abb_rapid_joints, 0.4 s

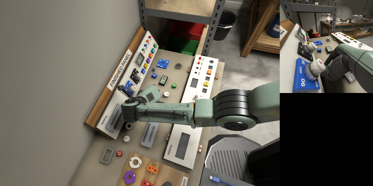R joints 11 36 39 -46 -90 157, 624 -300 871, 27 -48 -84, -87 -49 0, 7, tips 19 37 149, 21 74 151, 8 53 89, -13 48 80. Torso joints 763. Camera 562 160 1646, 10 -51 -85, -99 -2 -10
MoveAbsJ [11.3,36.4,39.2,-46.4,-90.0,156.7], vmax, fine, tool0;
g_MoveTo 6.9;
Set_thumb [19.2,37.4,148.8];
Set_index [20.8,74.2,150.7];
Set_middle [8.2,52.6,89.4];
Set_ring [-13.4,48.5,79.8];
Set_torso [763.1];

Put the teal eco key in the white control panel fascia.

MoveAbsJ [11.2,36.3,39.7,-46.4,-90.3,156.5], vmax, fine, tool0;
g_MoveTo 0.0;
Set_thumb [20.3,47.3,145.6];
Set_index [21.9,65.0,147.2];
Set_middle [8.2,52.8,84.0];
Set_ring [-13.4,48.5,75.7];
